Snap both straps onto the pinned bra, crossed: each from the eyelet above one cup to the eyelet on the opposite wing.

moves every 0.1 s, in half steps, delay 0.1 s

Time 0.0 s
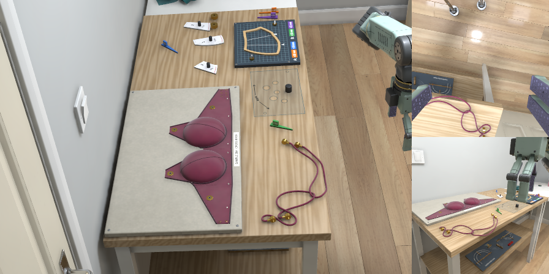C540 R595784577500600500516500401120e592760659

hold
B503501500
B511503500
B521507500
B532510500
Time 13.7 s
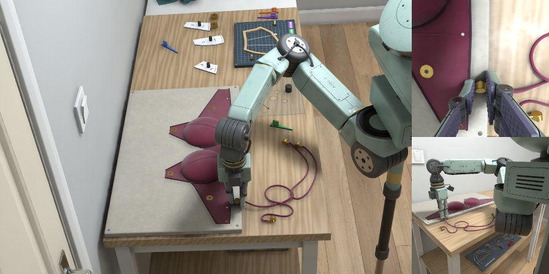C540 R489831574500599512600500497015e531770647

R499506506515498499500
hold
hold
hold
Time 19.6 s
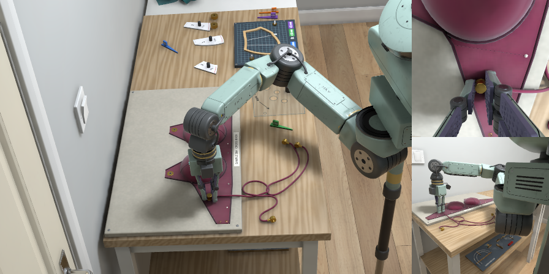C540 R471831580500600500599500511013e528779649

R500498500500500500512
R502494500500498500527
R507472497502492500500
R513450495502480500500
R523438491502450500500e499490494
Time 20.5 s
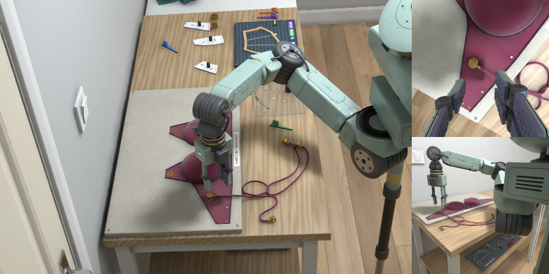C540 R478816577498600502579500561040e528776648

R543486481503404503500e511494507
R545490481501402504500e506510510
R545494481499404504500e513506513
R543500483499404504500e511512515
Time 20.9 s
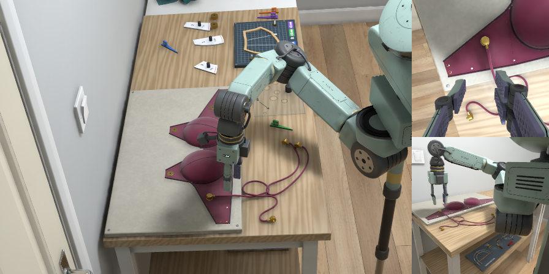C540 R489812572492600500508500600040e530777651

R543502481499404504500e515506516
R543506481497404503500e509518514
R543506483497404503500e511514515
R543512483495404503500e503528513
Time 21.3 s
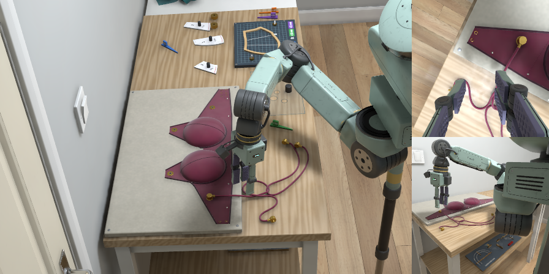C540 R497813568490599494448500585040e532779653

R545518481495402503500e503528513
R545530481496402501500e492542508
R543536481496408501500e480554500
R534540483496424499500e489538504
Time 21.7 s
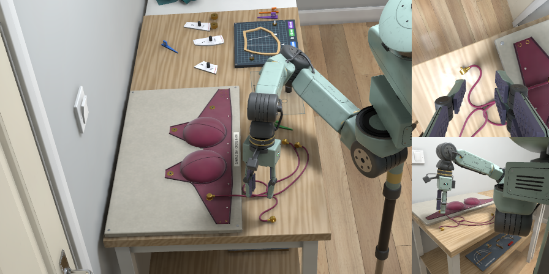C540 R507817565495599486404500529040e532786656

R523538489496444499500e497524503
R511524496498470500500e500514502
Re500504500
R500500500
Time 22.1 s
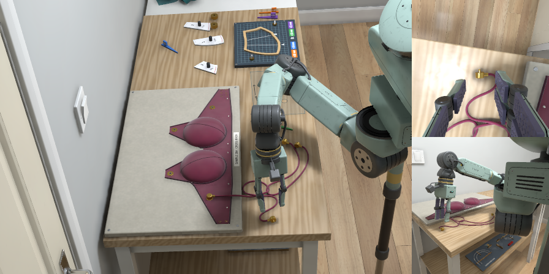C540 R512824562502599483401500486040e530792656

R500500500500500500500
R500500500
R500502500500500500481
R501510496504498501500
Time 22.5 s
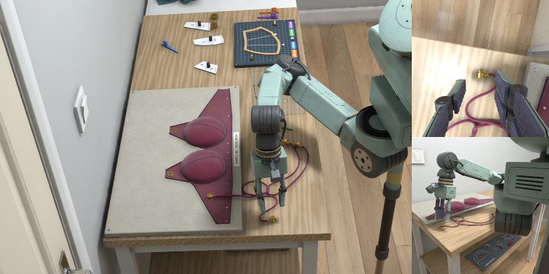C540 R512824562502599483401500486039e530792656

R501522494508494500500
R500534492512492501500
R500540490514492503500
R502534492510494502500
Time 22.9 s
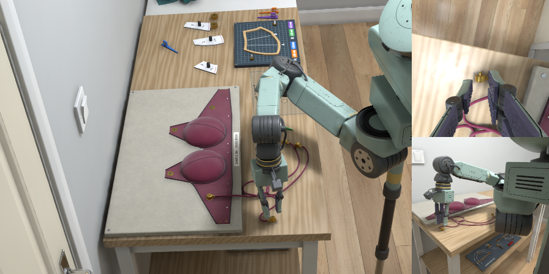C540 R512831560502600491402500481021e526791652

R501524496
R501514496
R501508496
hold
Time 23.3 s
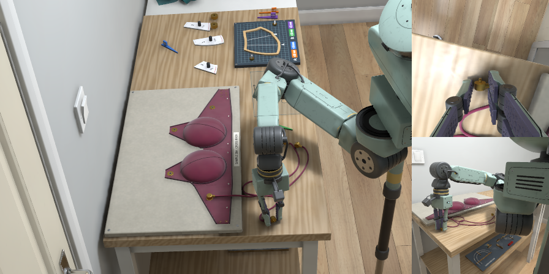C540 R512835559502600493402501480021e525791651

R500500498
R500500500500500500492
R500500500
hold
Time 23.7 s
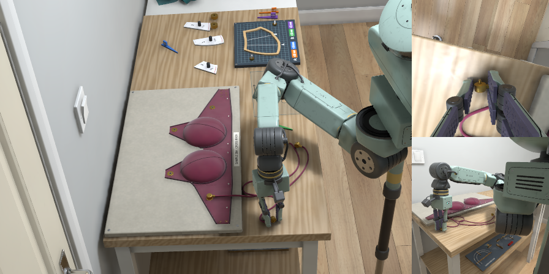C540 R512835559502600493402500480018e525792651

hold
R500498500
R500494500
R500490500
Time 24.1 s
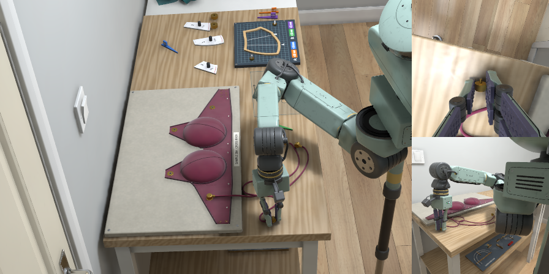C540 R512835559502600493402500480015e525792651

R500484500
R500480500
R500486500
hold
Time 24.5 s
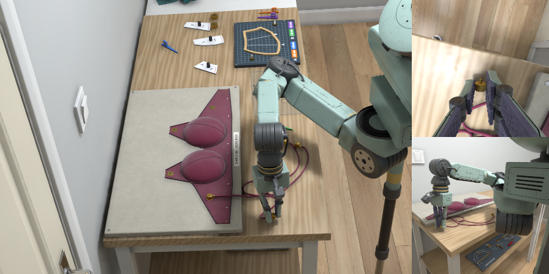C540 R512831559502600493402500480015e525790651

R500500500
hold
R500496502500502500500
R495474515502508500500
R486452534502518500500
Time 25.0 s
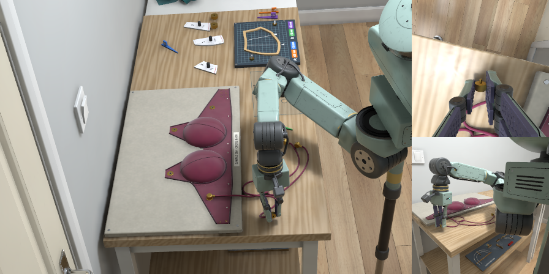C540 R512830560502600493402501481015e525789651

R476438560504546501500
R468438579506576499500
R462452588509592498500
R462472588509596498500
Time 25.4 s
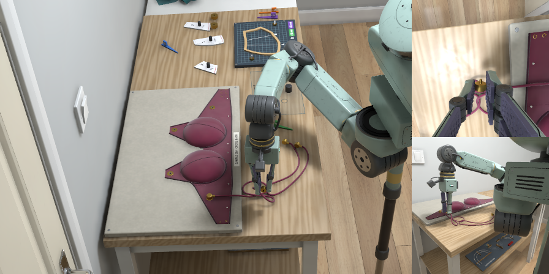C540 R506816576500600497405501532015e540779658

R462486586509600496500
R463492582508600493500
R464494578508600493500e544466504
R465494574506600493500e525490506
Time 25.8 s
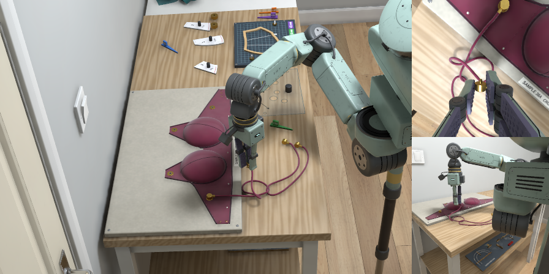C540 R497814594504600501454501589015e553770661

R462494571504600493500e515502507
R456496568502598492500e503508505
R451498563500598492500e500504502
R445502555498600491500
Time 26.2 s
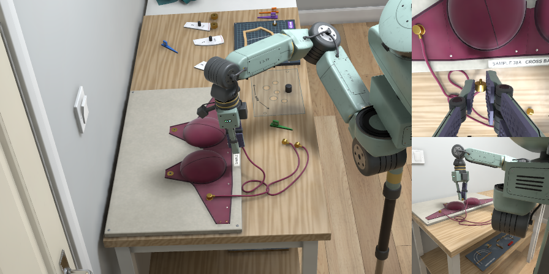C540 R490813608510599497518501598015e554771662

R436502549498602491500e487500495
R431502542497598493500e476514497
R422506536495600495500e475508492
R418508529495602497500
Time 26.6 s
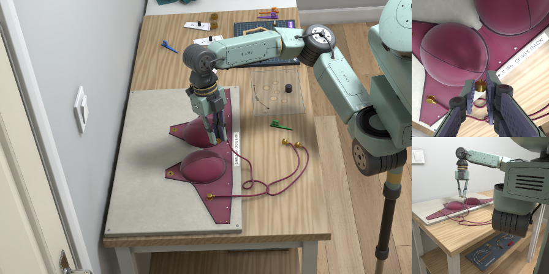C540 R475813618511598486581500559015e551772661

R414512526494600499500
R410518525493598503500e472522496
R405538524491598502500e469534499
R405554520491590504500e470528497
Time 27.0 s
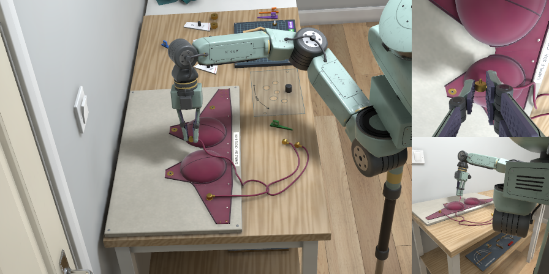C540 R457817625498597477599499487015e545773659

R430554511497564503500e479518495
R456548505499536504500
R478536499499514504500
R492526498497504503500
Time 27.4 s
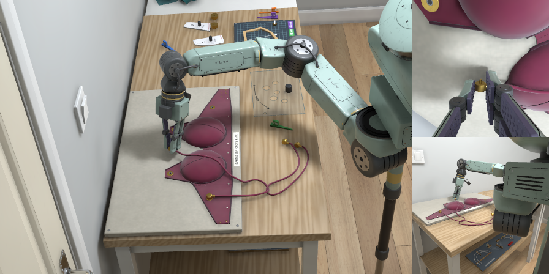C540 R443829628487596477585499448015e540779658

R500518500
R503512503
R503506505502500500500
R505504507504500499500
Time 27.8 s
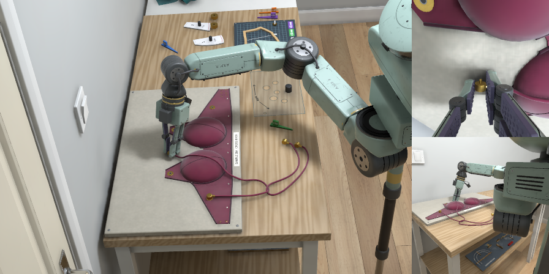C540 R443831628485596476585500447015e540781659

R506504510510500494500
R506506510517500489500
R505506507521500486500
R503506507526500483497
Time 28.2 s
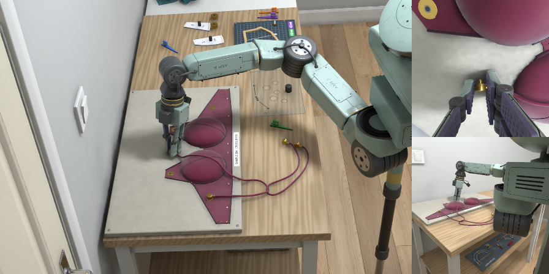C540 R444831629491599486585500447016e538777656

R503506507529500482500
R501504504529500482500
R503504507528500484500
R503504505526500485500
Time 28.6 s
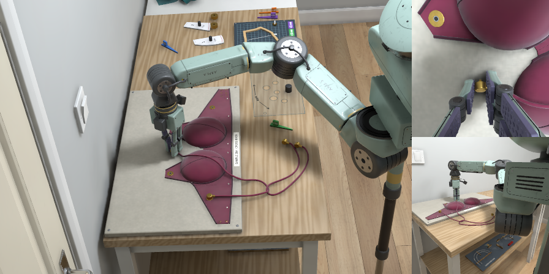C540 R444831629503600504585500447015e531773650

R503504505523500487500
R501504504519500488500
hold
hold
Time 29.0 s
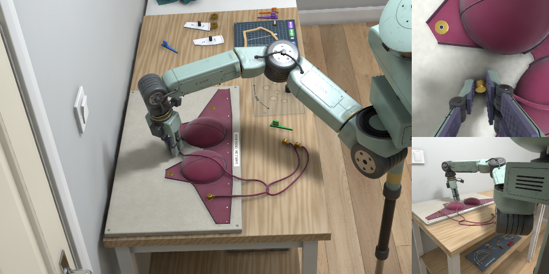C540 R445831630512598518585500447015e525771642

hold
R497482514498506502500
R492462527493516505500
R492458545482538515500
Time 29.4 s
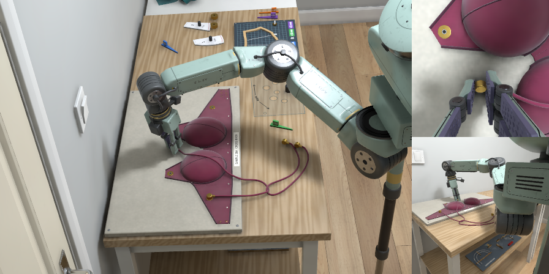C540 R444827633511598515582500442015e525770642

R495472560474558525500
R500486574472570533500
R505496569476568536500
R506502557483554529500
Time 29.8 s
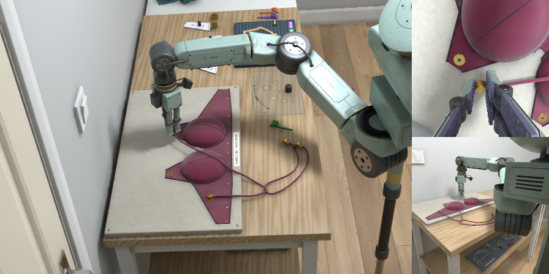C540 R443824645495600497552501414015e534770650

R506504546489538522500
R503504525495518511500
hold
R498500500
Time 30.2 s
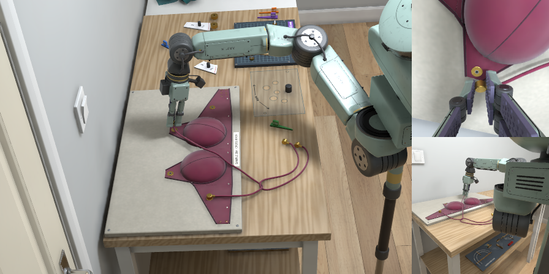C540 R444824653480598493530500405015e547770658

hold
hold
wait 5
R499516506501500496500
R498530510501500494500
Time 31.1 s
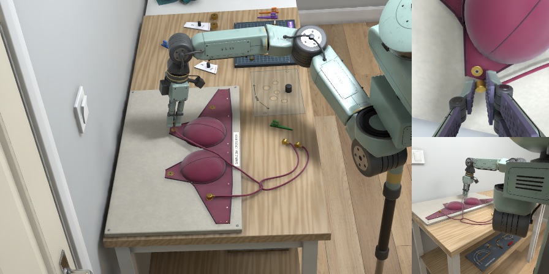C540 R444824653481598494530500405015e546771658

R496530507
R499518504502500498500
R500510500
R500506498
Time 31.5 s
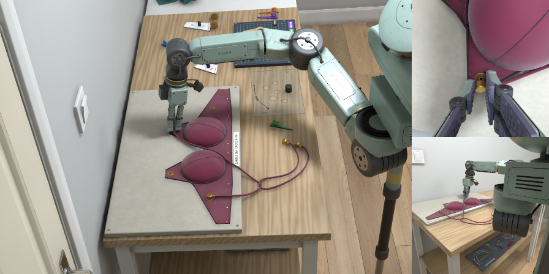C540 R444830655483598495530500405015e544773658

R500506498
hold
R500504502
R499504504
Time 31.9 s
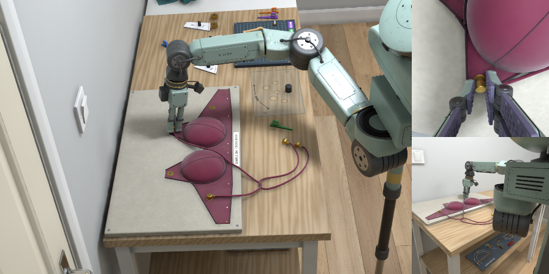C540 R444830655483598495530500405015e545773658

R499504504500502498500
R500504502501502496500
R502506500502500492500
R503506503505500489500
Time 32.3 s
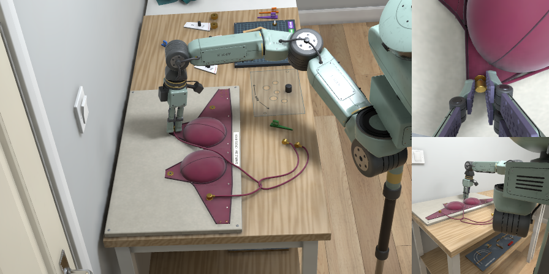C540 R444831655486599496530500405015e543773657

R505504503505500487500
R505504503505500485500
R502504502503500486500
R500502500502500490500
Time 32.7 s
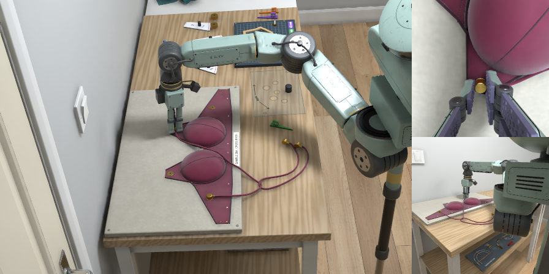C540 R444831655496600498530500405015e537773654

R500502500503500495500
hold
hold
R502502502500500500493
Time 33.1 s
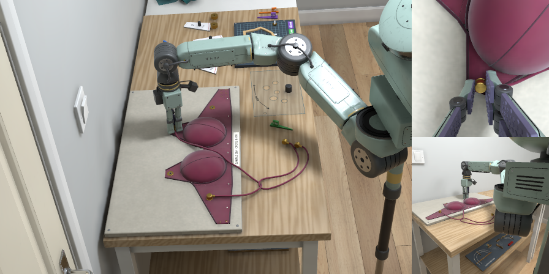C540 R444831655498600500530500405014e536773653

hold
hold
hold
hold
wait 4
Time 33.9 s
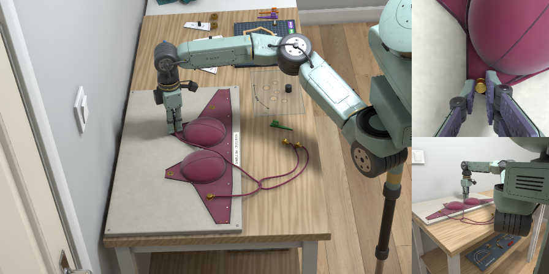C540 R444831655498600499530500405014e536773653

hold
R500506500500500498500
R500514502501500496500
R500520502501500496500
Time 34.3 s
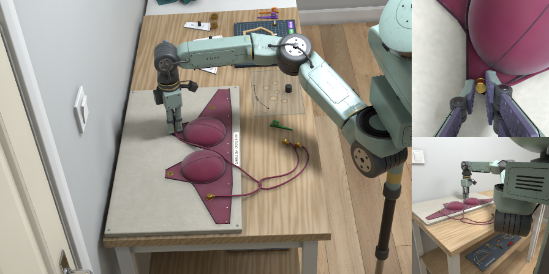C540 R444831655498600500530500405014e536773653

R500526502
R500528502
hold
R500520502
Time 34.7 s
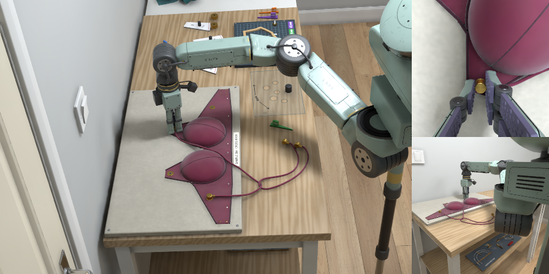C540 R444832655499600500530500405014e534774652

R500510502
R500502502
R500498502
R500496502
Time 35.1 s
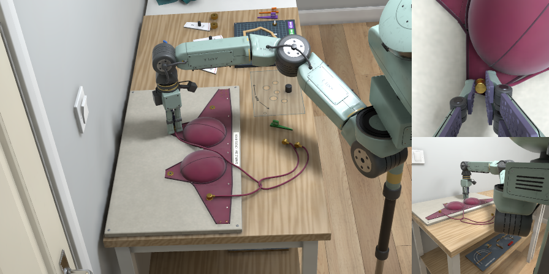C540 R444832655500600500530500405014e535773652

R500494502
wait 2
R500498502500500500510
R500500502500500500507
R500500500e498516508
Re499526512
